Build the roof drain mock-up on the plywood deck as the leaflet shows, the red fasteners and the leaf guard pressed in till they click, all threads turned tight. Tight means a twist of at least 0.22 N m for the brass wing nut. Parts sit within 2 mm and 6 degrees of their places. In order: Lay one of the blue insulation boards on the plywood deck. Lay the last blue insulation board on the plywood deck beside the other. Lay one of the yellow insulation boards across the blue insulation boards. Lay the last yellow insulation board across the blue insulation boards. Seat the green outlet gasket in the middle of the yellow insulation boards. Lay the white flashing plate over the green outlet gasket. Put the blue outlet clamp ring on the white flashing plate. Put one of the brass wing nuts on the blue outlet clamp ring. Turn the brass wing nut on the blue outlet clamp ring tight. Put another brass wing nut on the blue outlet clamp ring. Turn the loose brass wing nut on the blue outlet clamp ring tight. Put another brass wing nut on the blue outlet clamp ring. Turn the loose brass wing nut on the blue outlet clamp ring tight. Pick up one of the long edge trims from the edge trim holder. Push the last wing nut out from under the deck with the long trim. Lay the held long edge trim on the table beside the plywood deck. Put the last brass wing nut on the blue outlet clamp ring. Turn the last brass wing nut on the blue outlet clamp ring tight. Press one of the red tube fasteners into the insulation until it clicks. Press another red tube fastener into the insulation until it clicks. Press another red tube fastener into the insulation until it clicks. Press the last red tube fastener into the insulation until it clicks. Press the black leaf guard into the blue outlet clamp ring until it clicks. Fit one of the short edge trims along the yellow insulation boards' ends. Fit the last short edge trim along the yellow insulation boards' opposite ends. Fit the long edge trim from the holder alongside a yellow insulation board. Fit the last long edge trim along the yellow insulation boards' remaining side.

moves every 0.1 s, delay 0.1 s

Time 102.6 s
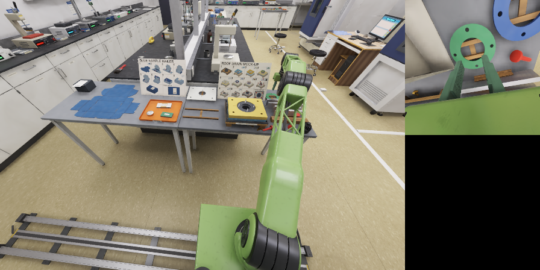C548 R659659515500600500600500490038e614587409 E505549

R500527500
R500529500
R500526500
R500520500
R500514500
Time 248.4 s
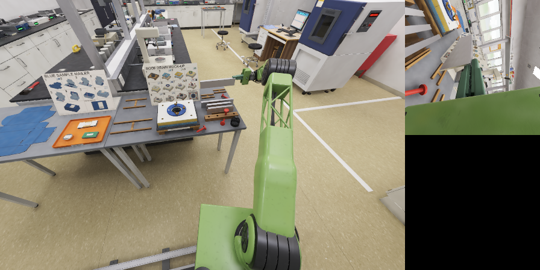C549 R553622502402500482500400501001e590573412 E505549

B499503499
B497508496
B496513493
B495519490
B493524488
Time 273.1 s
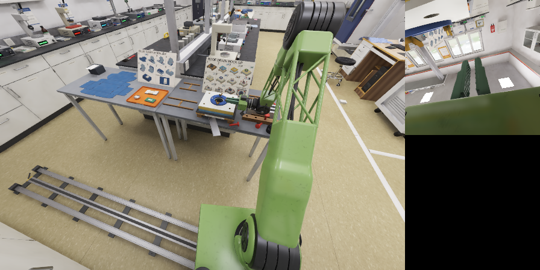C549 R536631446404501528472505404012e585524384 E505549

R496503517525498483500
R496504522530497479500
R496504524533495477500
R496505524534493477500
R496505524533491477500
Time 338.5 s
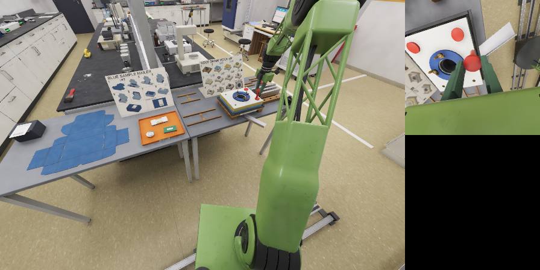C548 R591630462501600500537500407034e572504366 E505549

R432500489
R439501491
R448502492
R468508495
R487515498
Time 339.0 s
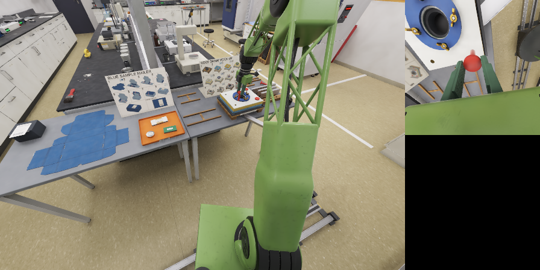C548 R562631457501600500537500407034e556500364 E505549

R498514500
hold
hold
hold
hold
hold
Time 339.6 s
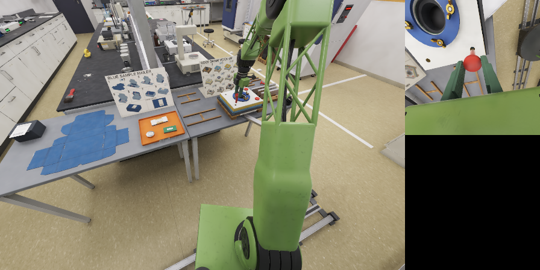C548 R561635457500600500537500407034e556501365 E505549

hold
R500507500
R500513501501499501500
R500514501
R500512500
R500517500
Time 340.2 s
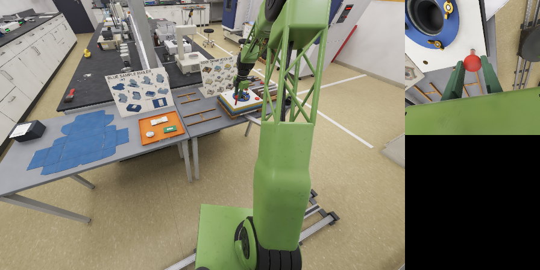C548 R561640457499600501538501408034e557503368 E505549

R500523500
R500525500
R500523500
R500518500
R500513500
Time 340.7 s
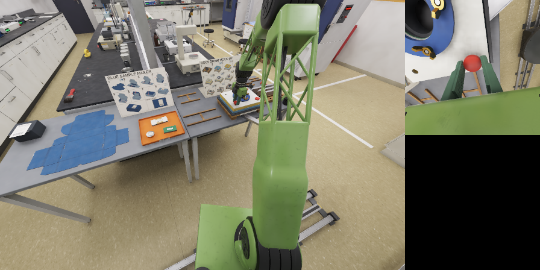C549 R561652457499600501538501408034e557508373 E505549

R500509500
R500508500
R500508500
R500510500
R500511500
R500510500
R500506500
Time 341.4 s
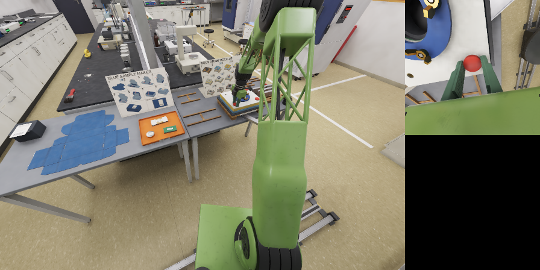C548 R561654457499600501538501408033e557510375 E505549

R500501500
R500500500
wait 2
R500500500500500500510
R500500500500500500509
hold
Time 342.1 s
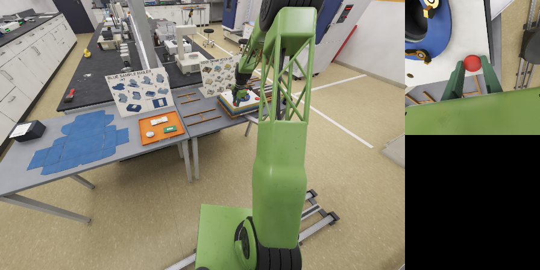C549 R561654457499600501538501408038e557509374 E505549

hold
R500496500
R500487500
R500476500
R500468500
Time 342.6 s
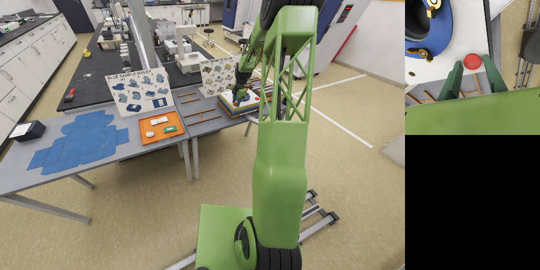C549 R561650457499600501538501408043e557507371 E505549

R500470500
R500477500
R500487500
hold
hold
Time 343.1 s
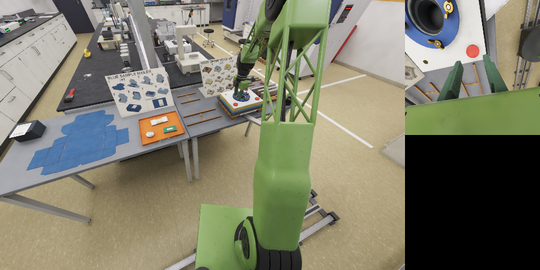C548 R561638457499600501538501408043e556502366 E505549

hold
B500499501
B502496502
B505492504
B507487507
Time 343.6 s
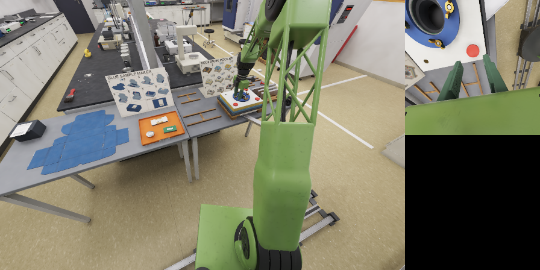C549 R561638457499600501538501408043e556502366 E505549

B508483510
B510479512
B513474514
B515470516
B516466518
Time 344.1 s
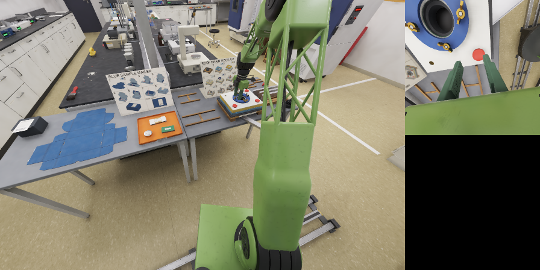C549 R561638457499600501538501408043e556502366 E505549

B517462520
B518458522
B519454524
B520451526
B520447527
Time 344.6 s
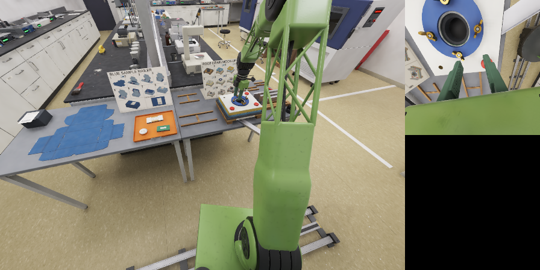C548 R561638457499600501538501408043e556502366 E505549

B519443528
B519440530
B519438531
B518436531
B517434532
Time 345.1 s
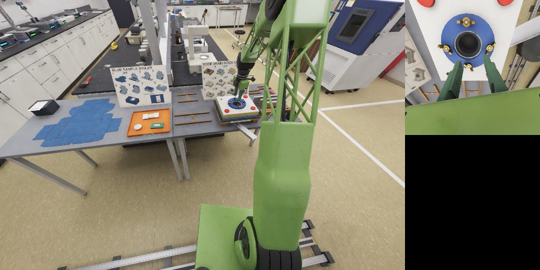C548 R561638457499600501538501408043e556502367 E505549

B516432533
B514431533
B512430533
B511430533
B509430533
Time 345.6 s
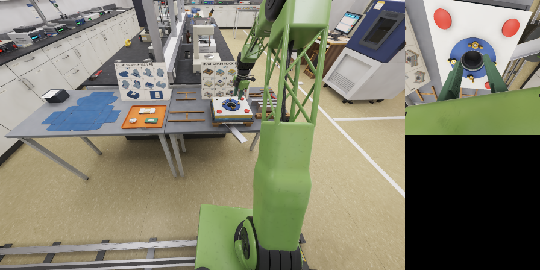C548 R561638457499600501538501408043e556502367 E505549

B506431533
R500499500 B505432532
B504433531
B502435531
B500438530
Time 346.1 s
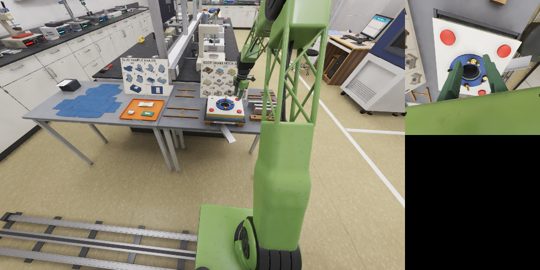C548 R561638457499600501538501408043e556502367 E505549

B498441528
B497444527
B497447525
B496451524
B495455522
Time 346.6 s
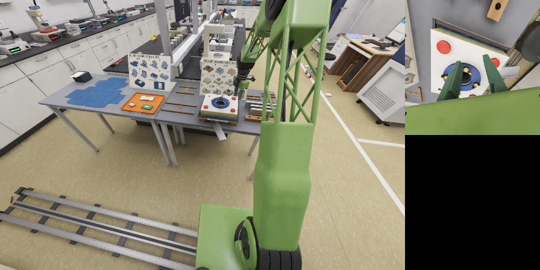C549 R561638457499600501538501408043e556502366 E505549

B495459520
B495463518
B495468516
B495473514
B496477511
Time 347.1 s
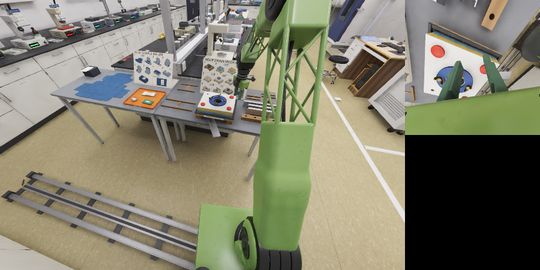C548 R561638457499600501538501408043e556502366 E505549

B497481509
B497486507
B498492505
B499496502
hold
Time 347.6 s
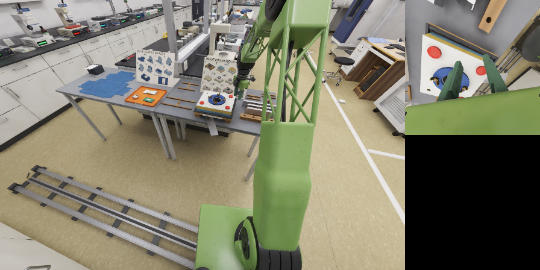C549 R561638457499600501538501408043e556502366 E505549

hold
hold
hold
hold
R510504506499505499504
R523508513498511497500
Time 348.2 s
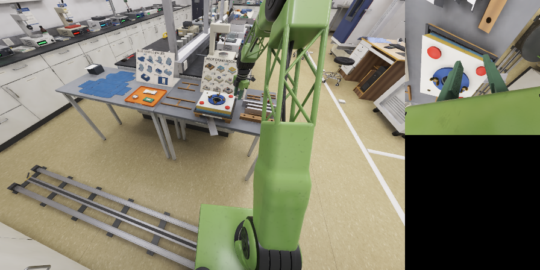C548 R562638457500600501537501407043e557503368 E505549

R537514521498518496500
R546515527498523494500
R553518530498526493500
R554519531498526492500
R555518531499527492500
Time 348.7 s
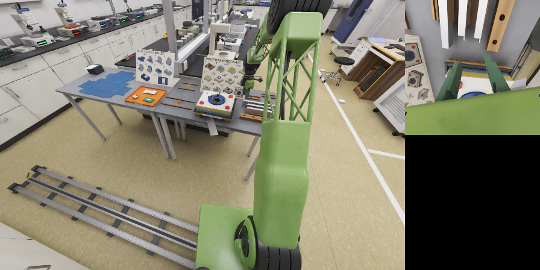C549 R585646470508600495499495400047e568518382 E505549

R555519532500527491500
R555519532501526490500
R554518532502526490500
R554518531502526490500
R554518531502525490500
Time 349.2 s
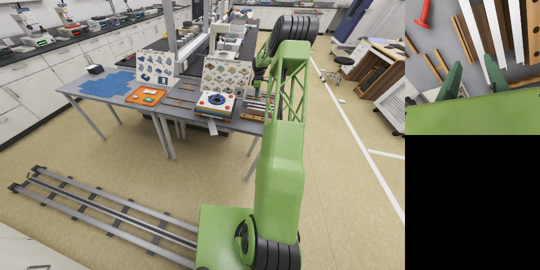C548 R614655487520597488450499413047e582541397 E505549

R548517528503522490500
R540514523503519491500
R529509517502514493500
R519507512501509495500
R509503506
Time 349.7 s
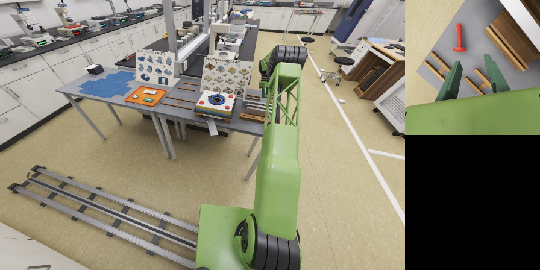C549 R636663499528594482424511436047e591562407 E505549

R503501502501501499500
hold
hold
hold
hold
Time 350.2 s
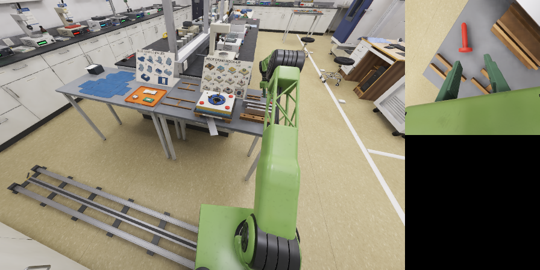C548 R638663500529594482423512438047e591563407 E505549

hold
hold
R508507502500507500500
R516516504500514500500
R518525502499513500500
R513524498500508500500
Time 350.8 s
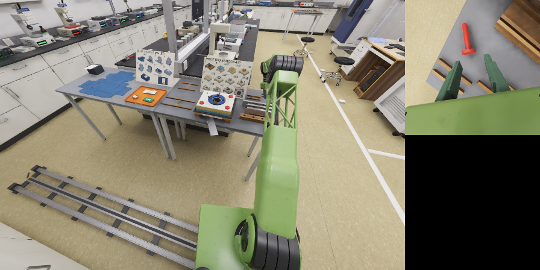C549 R643669501526594478414512450047e595572410 E505549

R508520497
R505516497
R502509498
hold
hold
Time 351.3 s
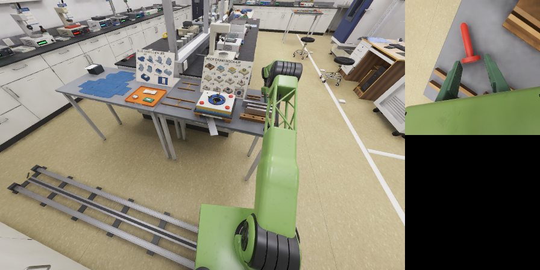C548 R645676500526594477413512452047e597575411 E505549

R500500500500500500477
hold
hold
hold
hold
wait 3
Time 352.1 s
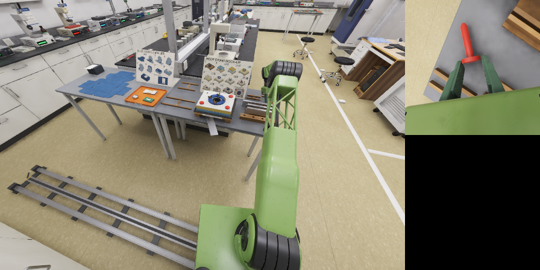C549 R645676500526594477413512452034e597575411 E505549

hold
hold
hold
hold
R500488500
R500476500
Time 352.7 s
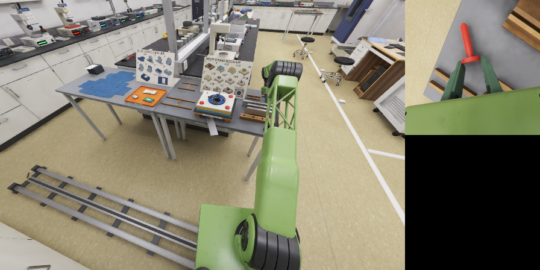C549 R645674500526594477413512452034e597574410 E505549

R499465500499498503500
R499461500497494507500
R498449499495490512500
R495439499495487516500
R487438499494485519500
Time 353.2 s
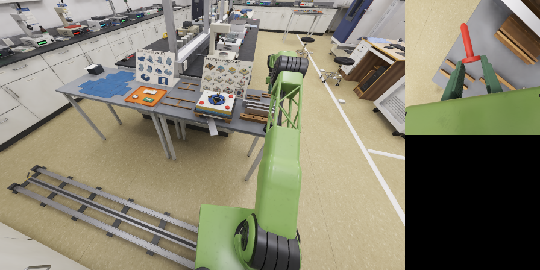C548 R644649500514596475420496440034e600568407 E505549

R476443498494483521500
R457461498496482522500
R441478497497483522500
R431490497498484520500
R428498498499485520500
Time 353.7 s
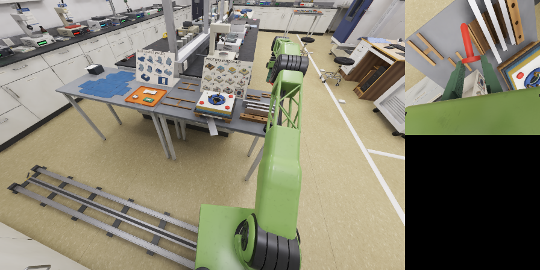C549 R619631499487594469450467420034e595566407 E505549

R427498497500486520500
R428500498501486520500
R427499498502487520500
R427498498502487520500
R428498497503487520500
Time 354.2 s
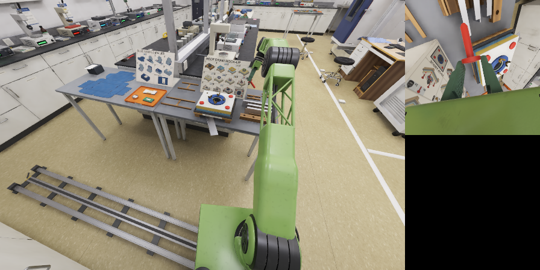C548 R581629498463586465487458410034e581559408 E505549

R428499498504488521500
R428498498505488521500
R428499498506489521500
R428498498506489521500
R429497498507490521500
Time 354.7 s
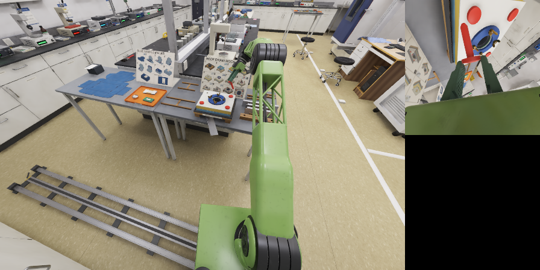C548 R542628497441571462523469408034e567557409 E505549

R429499498508491521500
R431497498508491520500
R439499499507493518500
R451503499506494516500
R471509499505496512500
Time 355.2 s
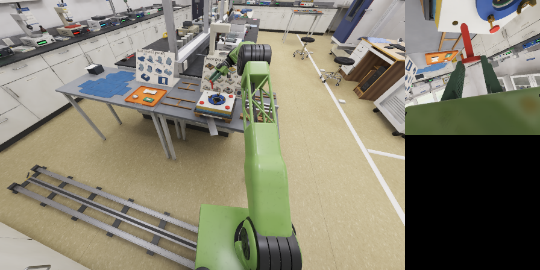C548 R509627496426554460544493410034e553559411 E505549

R489515500504498508500
R498511500
hold
R499500500500500500500
hold
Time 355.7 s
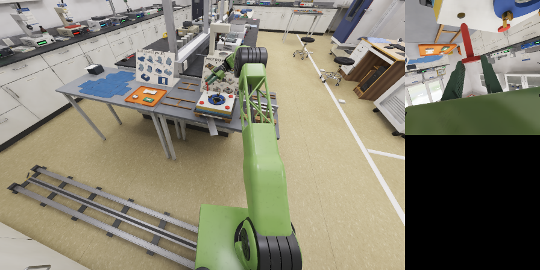C548 R506631496423550460546500411034e553561412 E505549

hold
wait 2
R501506500
R501513500
R500516500
R500515499500499500500
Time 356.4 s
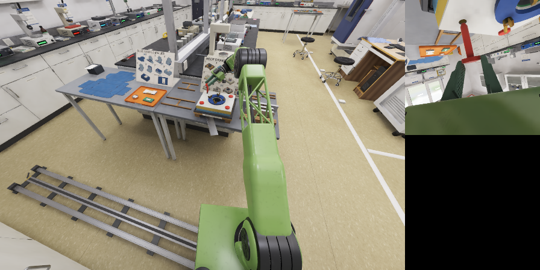C549 R506635496423550460546500411034e553563413 E505549

R500519500
R500526500500500500500
R500526500
R500522500
R500517500
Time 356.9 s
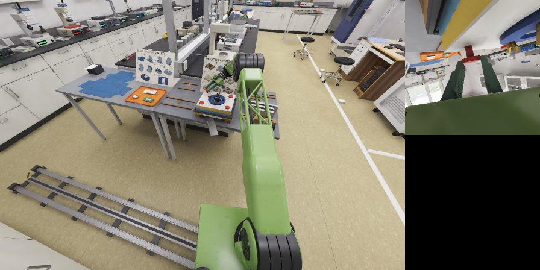C548 R506647496423550460546500411034e553569415 E505549

R500512500
R500508500
R500508500
R500509500
R500507500
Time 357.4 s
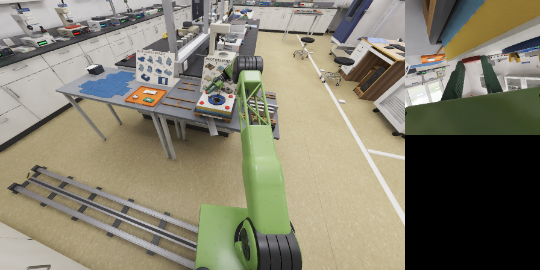C548 R506650496422549460546500411034e553571417 E505549

R500504500
R500501500
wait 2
R500500500
hold
R500500500500500500500
hold
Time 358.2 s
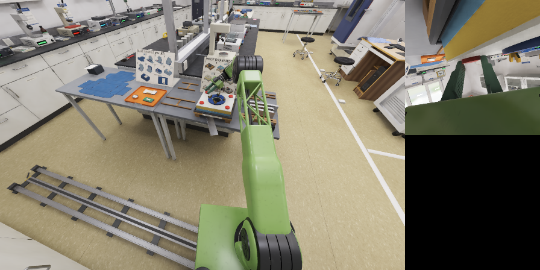C549 R506650496423549460546500411034e553571416 E505549

R500500500500500500510
R500500500500500500509
hold
hold
R500499500
R501489500
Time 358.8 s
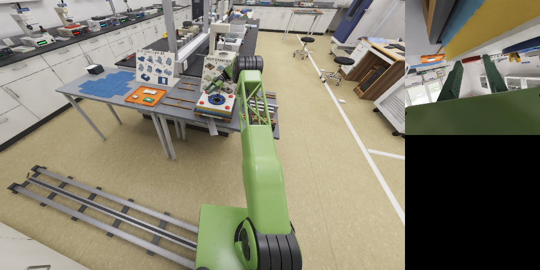C549 R506650496423549460546500411043e553571416 E505549

R501475500500500499497
R503458498
R507448495501500498500
R523459483504499495500
R541481469507499491500
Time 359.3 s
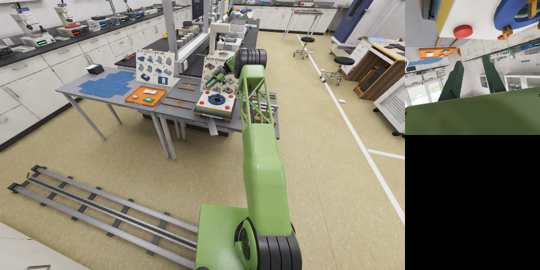C549 R509631494424552461546500411040e555555409 E505549

R553496461508499489500
R556501458509498487500
R557504458509497486500
R557504457509497486500
R558504457509497486500
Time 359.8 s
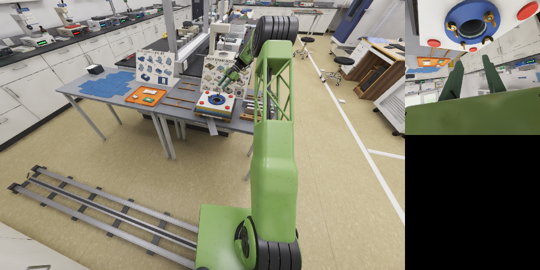C549 R537630472438572469549504413040e566526389 E505549

R559503458509497485500
R558503458509497485500
R558503458509497486500
R559503458508497486500
R559503458508497485500
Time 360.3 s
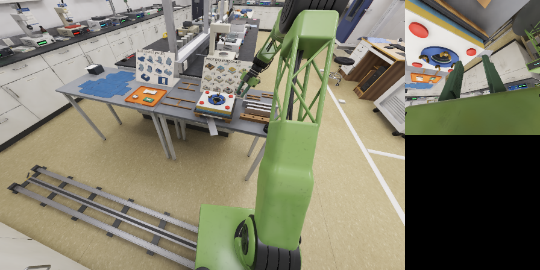C548 R565631452457588479553506416040e573509372 E505549

R559502458508497485500
R559501458508496485500
R559502459507497485500
R558501459507497485500
R554508462507497486500
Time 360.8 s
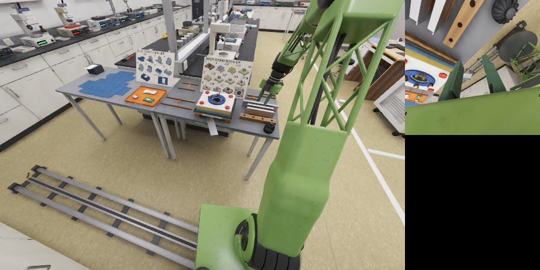C548 R600632426485599493559503420040e582492347 E505549

R547517467506497488500
R531531479504498492500
R515542490
R504540498500500498500
R501528500
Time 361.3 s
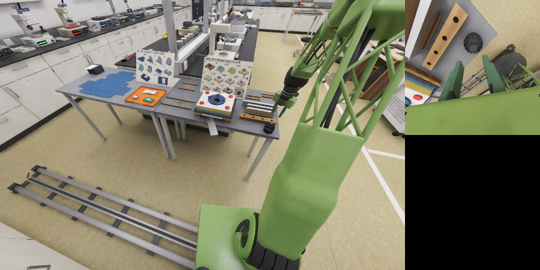C548 R616645414499600500562501422040e588492346 E505549

R500514499
hold
R500501500
hold
hold
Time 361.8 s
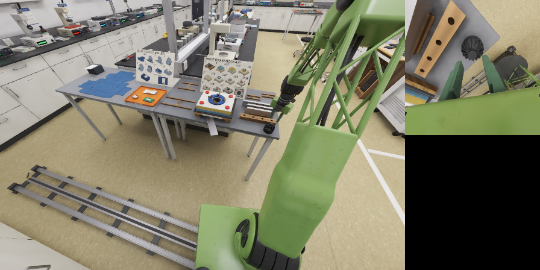C548 R617652414500600500562500422040e590496351 E505549

hold
hold
R500509500
R500517500
R500521501
R500518500
